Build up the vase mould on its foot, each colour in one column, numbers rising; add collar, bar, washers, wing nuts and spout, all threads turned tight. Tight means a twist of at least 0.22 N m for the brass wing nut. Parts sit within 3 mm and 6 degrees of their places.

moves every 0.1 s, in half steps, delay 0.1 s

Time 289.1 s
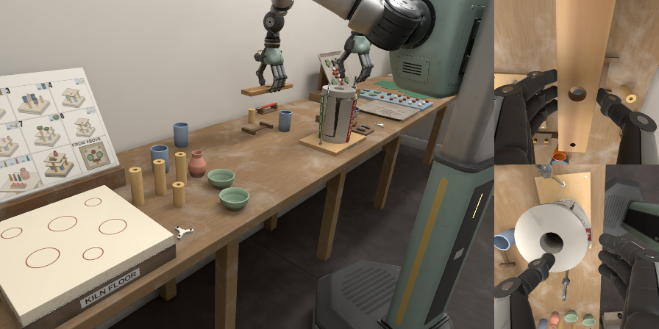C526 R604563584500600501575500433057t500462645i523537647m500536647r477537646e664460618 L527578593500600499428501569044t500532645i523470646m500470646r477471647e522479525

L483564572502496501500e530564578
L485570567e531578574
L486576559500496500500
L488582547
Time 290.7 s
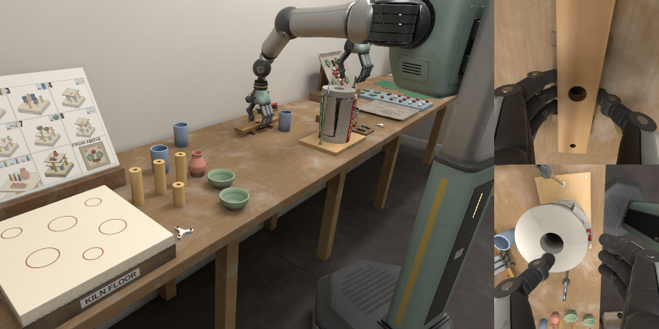C526 R604563584500600500575500433057t500462645i523537647m500536647r477537646e664460618 L520623618500600499424501565044t500532645i523470646m500470646r477471646e538517554

hold
Lt500483496i500510498m500510498r500510498
Lt500494499i500503499m500503499r500503499
Lt500501500i500499500m500499500r500499500
hold
Lt500501500i500499500m500499500
Li500499500m500499500r500499500
Lt500502500i500497500m500497500r500497500
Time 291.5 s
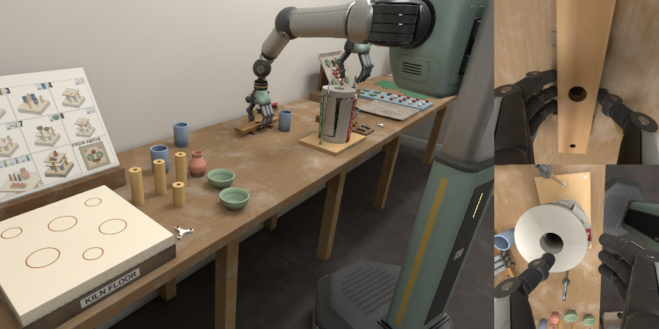C526 R604563584500600500575500433057t500462645i523537647m500536647r477537646e664461618 L520623618500600499424501566048t500535645i523468646m500468646r477469646e539518554

Lt500507500i500494500m500494500r500492500
Lt500508500i500493500m500493500r500492500
Lt500505500
hold
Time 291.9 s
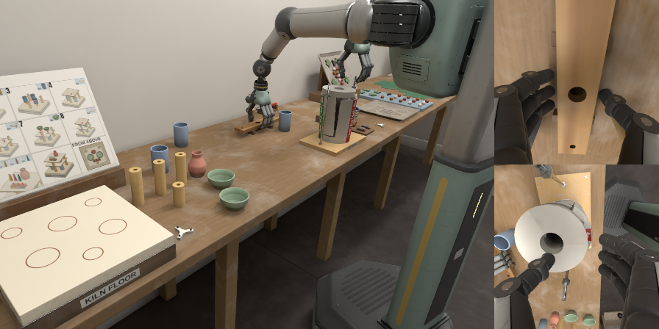C526 R604563584500600500575500433057t500462645i523537647m500536647r477537646e664460618 L520623618500600499424501566060t500540645i523463646m500463646r477462646e539518554

Lr500499500
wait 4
L501498496
hold
hold
hold
L503482497t500503500i500496500m500496500r500497500
L503464497t500507500i500493500m500493500r500493500
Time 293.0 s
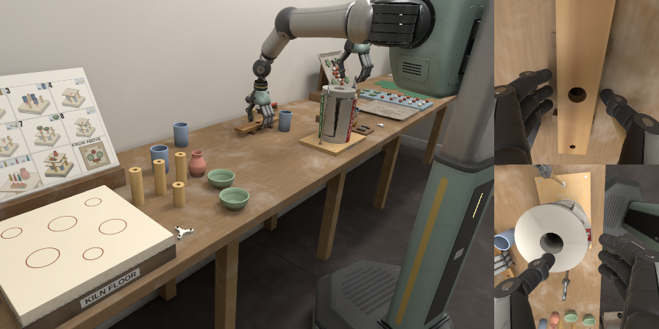C526 R604563584500600500575500433057t500462645i523537647m500536647r477537646e664460618 L520623618500600499424501566062t500541645i523461646m500461646r477461646e538518554

L504454495503502499500t500510500i500490500m500490500r500490500
L507450492503504497500t500512500i500489500m500489500r500489500
L519448481507510492500t500512500i500488500m500488500r500489500
L533446471513518488500t500513500i500488500m500488500r500488500
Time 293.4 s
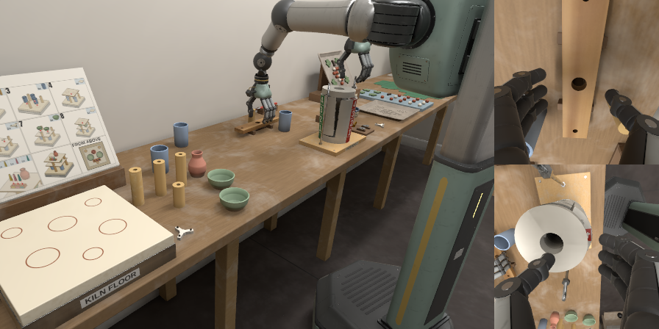C526 R604563584500600500575500433057t500462645i523537647m500536647r477537646e664460618 L520616618501600500425501566076t500548645i523453647m500453646r477453647e534511551

L540450463514524484500
L547448462515526482500
L549450464515528480500
L547452463514528479500
